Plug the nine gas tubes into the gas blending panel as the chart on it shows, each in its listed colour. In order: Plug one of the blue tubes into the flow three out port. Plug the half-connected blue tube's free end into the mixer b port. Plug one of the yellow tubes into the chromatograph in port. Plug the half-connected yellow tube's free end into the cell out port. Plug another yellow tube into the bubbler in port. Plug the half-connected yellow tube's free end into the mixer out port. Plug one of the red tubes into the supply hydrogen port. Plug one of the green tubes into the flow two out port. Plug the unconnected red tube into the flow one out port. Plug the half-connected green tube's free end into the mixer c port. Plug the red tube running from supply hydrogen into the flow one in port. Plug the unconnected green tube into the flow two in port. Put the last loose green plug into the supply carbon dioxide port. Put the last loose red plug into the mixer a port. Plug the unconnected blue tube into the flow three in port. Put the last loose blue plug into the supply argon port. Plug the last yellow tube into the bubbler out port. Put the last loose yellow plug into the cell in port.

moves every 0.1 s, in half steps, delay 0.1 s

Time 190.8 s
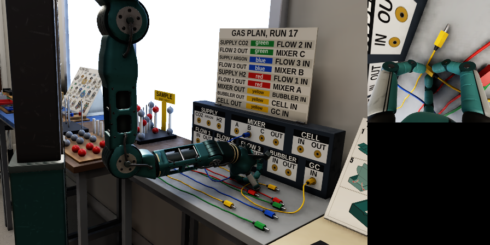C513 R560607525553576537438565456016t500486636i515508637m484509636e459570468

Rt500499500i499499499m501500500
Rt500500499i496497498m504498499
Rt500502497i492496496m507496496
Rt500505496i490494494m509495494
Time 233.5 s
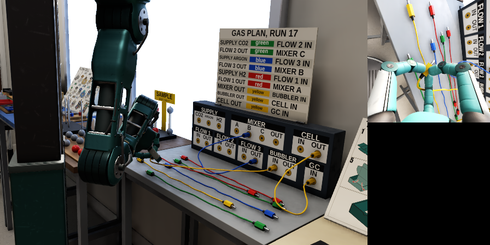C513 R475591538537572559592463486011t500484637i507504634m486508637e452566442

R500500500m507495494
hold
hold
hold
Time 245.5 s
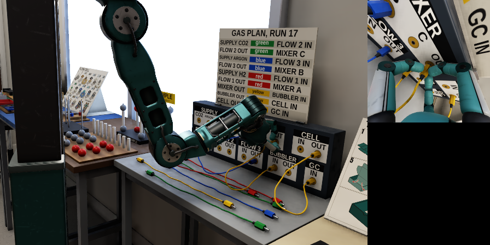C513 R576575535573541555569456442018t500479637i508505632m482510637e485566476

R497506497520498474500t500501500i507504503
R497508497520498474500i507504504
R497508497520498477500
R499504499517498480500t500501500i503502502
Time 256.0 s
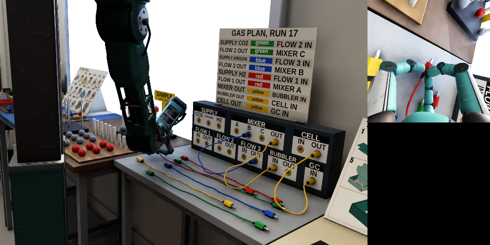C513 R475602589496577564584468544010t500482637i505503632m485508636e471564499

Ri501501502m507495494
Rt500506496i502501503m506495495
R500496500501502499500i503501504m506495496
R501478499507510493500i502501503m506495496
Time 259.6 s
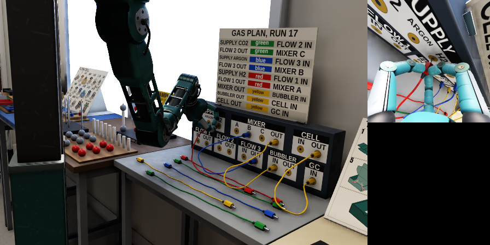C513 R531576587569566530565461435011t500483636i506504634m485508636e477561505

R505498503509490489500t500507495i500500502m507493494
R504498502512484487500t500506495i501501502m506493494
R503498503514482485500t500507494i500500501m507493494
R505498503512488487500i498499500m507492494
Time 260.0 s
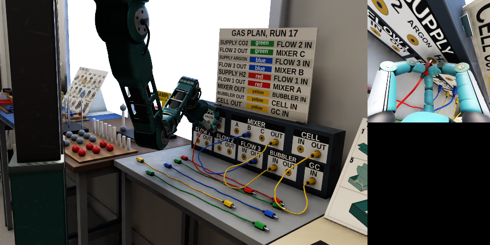C513 R531575587571558540568461438011t500483636i507504635m486508636e475563499

R507498505506494492500i498499499m507493494
R507498507m507493494
R508500509m507493494
R508500506t500507496m507493495
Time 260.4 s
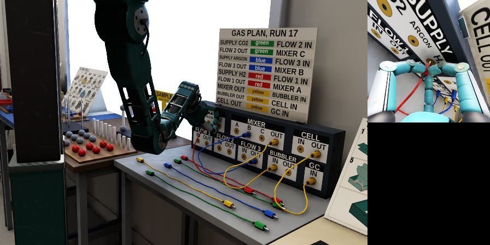C513 R532575588571553546569460439011t500483635i507504635m486508635e475564498

Rm507493495
Rm507493495
Rm507492494
Rm507492494
Rt500504498m504496497
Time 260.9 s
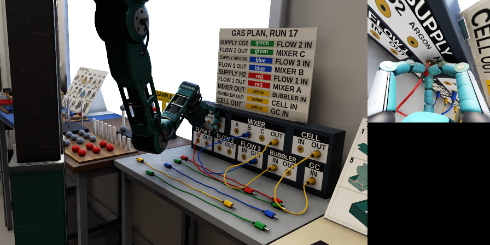C513 R532575588571553546569460439011t500483635i507504635m486508636e475564498

R503500500t500500501i499500500m501500500
Rt500499500i501501500m499500500
Rt500498500i502501500m498501500
R500500500502498493500t500497499i503502500m498501500
R499504499504492480500t500497500i503502500m497502500
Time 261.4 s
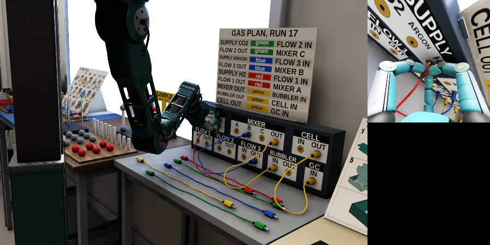C513 R533575588572552546568460439014t500481636i508504635m485509636e475564497

R496506498506486471500t500497500i503502500m498501500
R496504498508486466500m499500500
R499504499508488466500t500500501i506504501
R499506499506488465500t500501500i507504501
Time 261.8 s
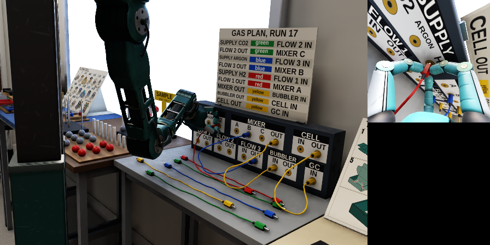C513 R532575588577534554564448443020t500478635i511506635m483510636e471567490

R499508499506488465500t500502501
R497506497506490465500m500500501
R497504497506492473500
hold
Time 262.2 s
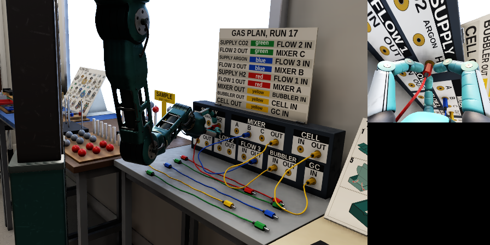C513 R532576588578512562553435445023t500480636i517510636m483510636e467569484

hold
R500500500500500500500
Rt500505500i496498501m505497500
hold
R500500500t500505500i496498500
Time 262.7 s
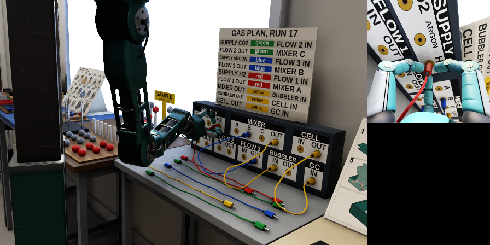C513 R532576588577509563552434445020t500482637i516509637m484509637e467569484

Rt500502500i495497500m505497500
Rt500499499i495497499m500500499
hold
Rt500504497i496498496m506496495
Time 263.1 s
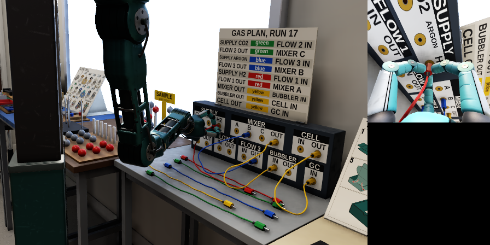C513 R532576588577509563552434445014t500484637i512507637m487508637e467569484

Rt500512493i488493490m515491489
Rt500515491i484491485m519489485
Rt500513492i483490485
R500500500t500512492
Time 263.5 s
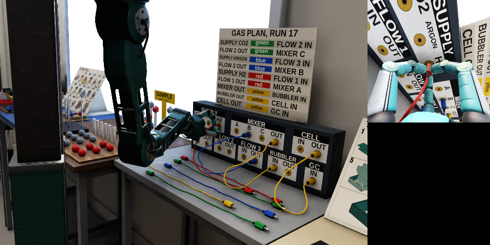C513 R532576588577509563552434445011t500486636i511506636m488507636e467569484

R501500501
R504502504
R508502506t500513491i482490484m519489484
R509502508501500499500t500514490i480489482m521488482
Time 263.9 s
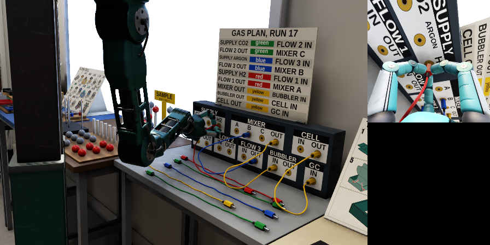C513 R532576588577509563552434445011t500486636i511506636m488507636e468569484

R512502511t500516488i478488479m523487479
R516502512t500517487i477487478m524487478
R519502515m524487478
R518502514t500516488m524487478
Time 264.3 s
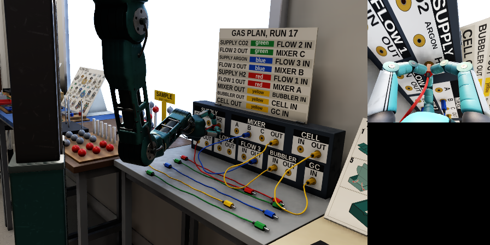C513 R533576589577508563551434445010t500487635i511507636m488507636e468568485

hold
R509502508t500508495i487493491m514493491
R504502504t500501500i499500500m501500500
R501502501t500499500i501500500m499500500
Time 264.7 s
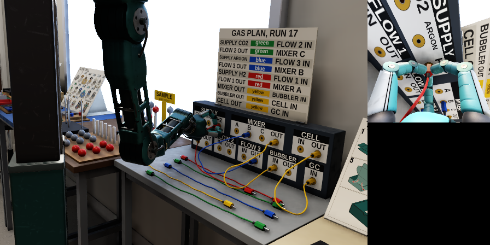C513 R533576590577508563551434445010t500487635i511506636m488507636e468568485

R500502500t500498500i501501500m499501500
R500500500t500498500i502501500m498501500
Rt500497500i502501500m498501500
R499498499t500492500i508505500m493504500
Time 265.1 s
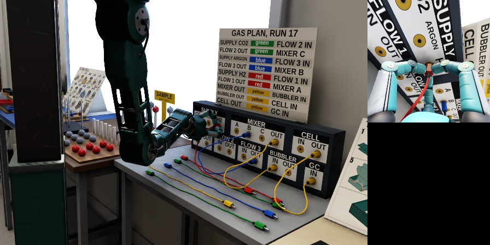C513 R533576590578508563551434445015t500484635i513508636m486508636e468568485

Rt500493501
Ri505503500
Rm498501500
hold
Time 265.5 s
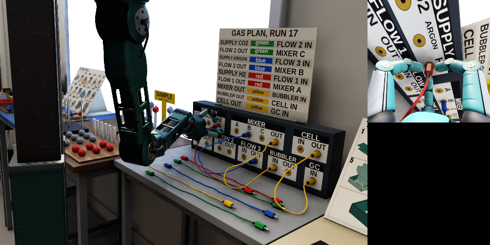C513 R533576589578508563551434445030t500477636i520512636m480512636e468568485

R493498493t500496500i503502500m497502500
R478496482
R468494473
R464490471
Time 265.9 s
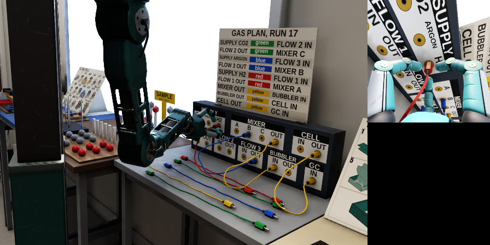C513 R530575587577508563551434445035t500474636i522513636m477513636e466569481

R468486473
R470480476
R470474476499496501500
R466468471494488505500
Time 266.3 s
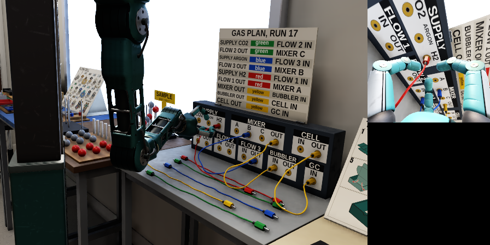C513 R522571580577509564552434446037t500473636i523513636m477513636e462570475

R458470462487478512500
R445480447479468519500
R434496441475458523500
R430512439472454525500
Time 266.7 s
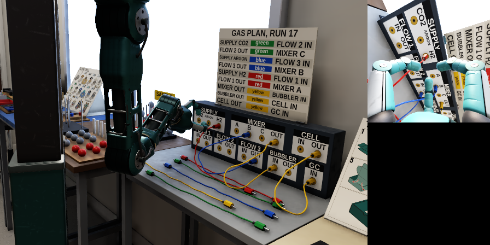C513 R512567572562524575568435464037t500473636i523513636m477513636e460570469

R438536445473452527500
R452562457473452527500
R469582474470452527500
R485592492472454525500
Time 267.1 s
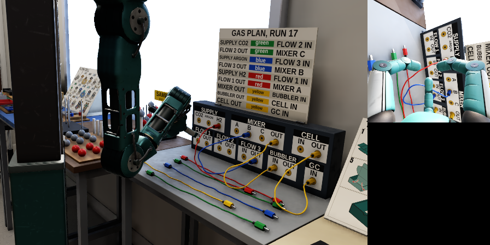C513 R498577561527549583585447504037t500473636i523513636m477513636e461570470

R495586507479464521500
R499568517487480512500
R499542517494492505500
R498518507
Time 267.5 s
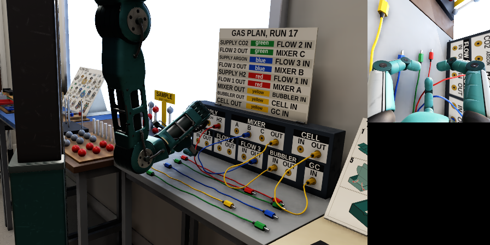C513 R496594563502561579587460529037t500473636i523513636m477513636e467570476

hold
hold
hold
R502508517492500499500
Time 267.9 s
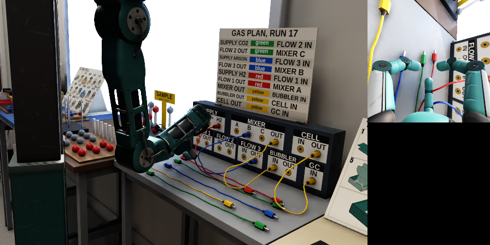C513 R496595563501561579587460530037t500473636i523513636m477513636e467570476

R502516533484498500500
R503524543476494500500
R503530543470492500500
R503532537477494499500
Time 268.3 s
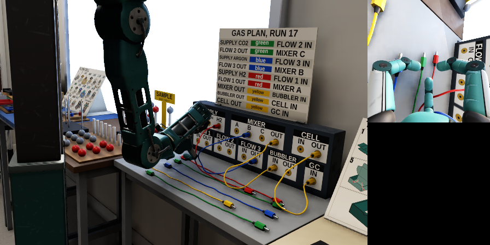C513 R497600570499571570586465537037t500473636i523513636m477513636e474567487

R501530526489498499500
R500524516
R498518510
hold
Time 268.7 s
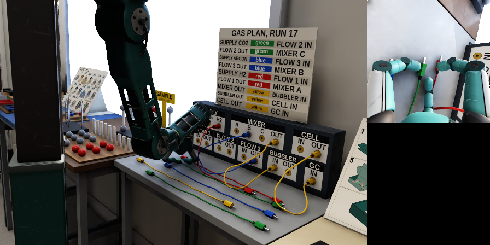C513 R497606575498577564585468541037t500473636i523513636m477513636e476566492

hold
R501502501t500504500i498499500m502499500
Rt500506500i496498500m504498500
hold
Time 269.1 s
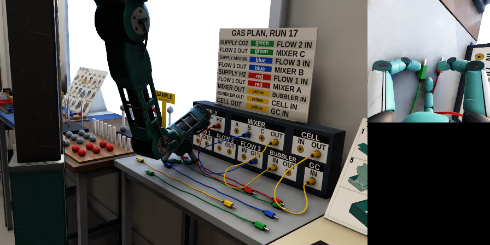C513 R497607576498577564585468541035t500475636i522513636m477513636e476566492

Rt500504500i496498500m504498500
Ri496498500m504498500
Rt500502500i496498500m504498500
Rt500503500i496498500m504497500
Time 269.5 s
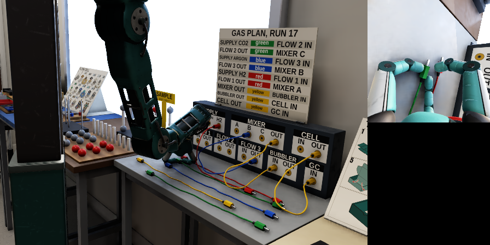C513 R497607576498577564585468541025t500480636i518510636m482511637e476566492

Rt500504500i496498500m505497500
Rt500504500i496498500
Rt500498500i496498500m505497500
Ri496498500m501500499
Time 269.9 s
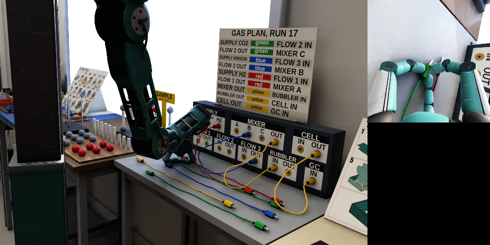C513 R497607576498577564585468541017t500483637i513508636m485509637e476566492

Rt500501499i499500500m501499499
Rt500505498i498499498m504498497
Rt500508497i495497496m507496495
R500498500t500507496i494497495m508495494
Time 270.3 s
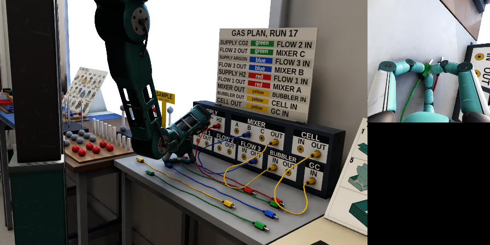C513 R497607576498577564585468541014t500482637i511506635m486508637e476566492

R500492500t500504498i498499499m506497497
R500484500t500503498i502501501m505497497
R500476500
R500474500
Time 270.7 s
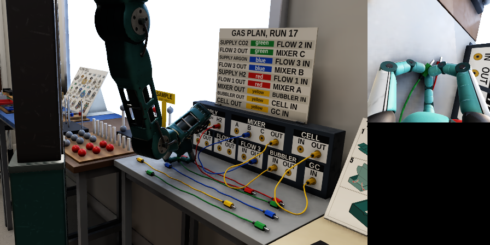C513 R497605576498577564585468541012t500482637i508505633m487508637e476565492

R500482500
hold
hold
hold
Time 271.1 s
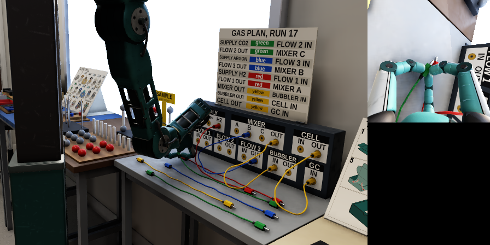C513 R497602576498577564585468541013t500482637i509505634m487508637e476565493

R491482492506504495500
R478464482510510491500
R461468468509516492500
R447482459504520496500
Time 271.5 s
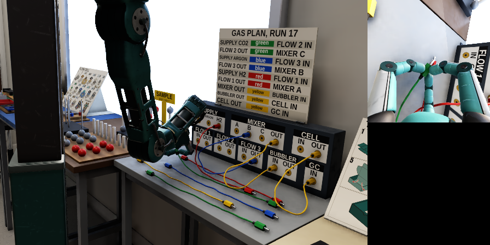C513 R493596572506573568586462533013t500482637i509505634m487508637e471568486

R439490455501520501500t500504498i499499500m506497496
R437496459498520504500t500503498i500500501m505498497
R437500465495516507500m505498497
R435500469494512508500i501500500m505498497
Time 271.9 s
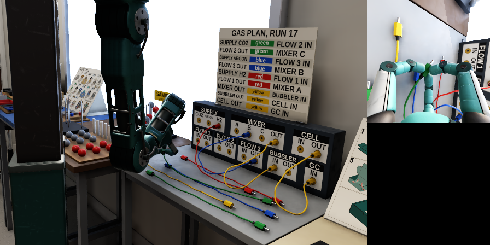C513 R479595563515574565591464521013t500482637i509505634m487508637e462570473

R442502474495506507500t500504498i499500499m506497496
R454504482t500505497i498499498m507497495
R474502491500498503500t500504497i499500499m506498496
Rt500503498i501500501m505498497
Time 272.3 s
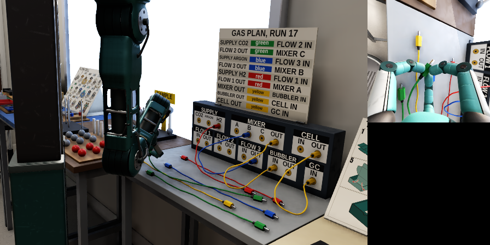C513 R469595559514576563592467519012t500482637i508505633m487508637e460570468

Rm505498497
Rm505498497
R503496500m505498497
R514478495500504500500t500504498i499500499m506498496
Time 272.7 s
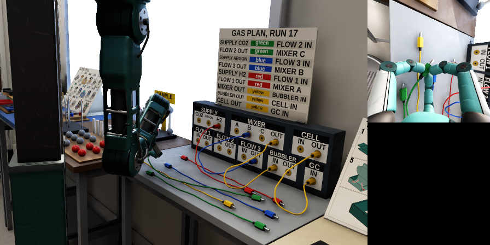C513 R469595559513576563593468520013t500482637i509505634m487508637e460570468

R532460493500510500500t500505497i498499498m507497495
R553446493501524501500m507497495
R571440496504538504500t500504497i499500500m506498496
R584444501504546504500t500504498i501501501m505498497
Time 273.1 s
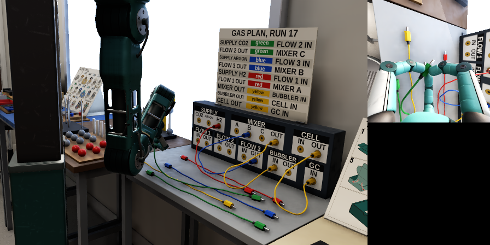C513 R480584558523576561595469503011t500482637i508504633m487508637e461570472

R592454507504548504500i501500501m506498496
R595464514504546504500m505498497
R597472519504546504500t500503498i501501501m505499497
R598480523504548502500m505499497
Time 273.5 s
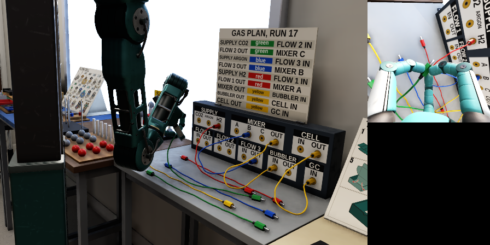C513 R501576560540575552591473469012t500482637i508505633m487508637e467569481

R599486527504546502500t500504498m505498497
R597494529505544503500t500504497i499500499m506498496
R592502531504538502500t500505497i498499499m507497495
R576514526503524500500t500506496i497498498m508497494
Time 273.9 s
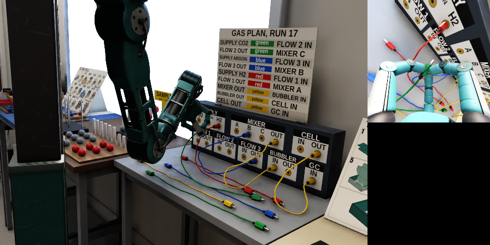C513 R523575566553575539577477441012t500482637i508505633m487508637e475566490

R558522521m509496494
R542534514500502500500t500507495i497498498m510496493
R531544510i498499499m510496493
R519552507i499500500m510496493
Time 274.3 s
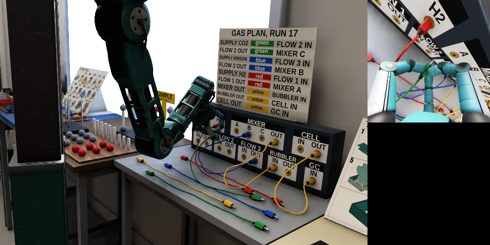C513 R533582569554576537574477437010t500482637i506503631m487508637e478565492

R512556505t500508495i498499499m510494493
R511556506t500507496i499500500m509495494
R514554509t500507497i500500501m508495495
R518546511
